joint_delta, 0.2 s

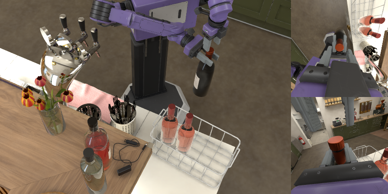R joints 144 26 59 125 12 57 102, 519 49 197, 87 48 -12, 49 -87 0, 33. L joints 145 1 57 49 21 -138 113, 500 39 281, 0 0 -100, 34 -94 0, 50. Torso joints 831. Camera 1415 -576 1486, -52 19 -83, 32 95 1

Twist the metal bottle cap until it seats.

R504500502502505501498467 L503503502507496506499500
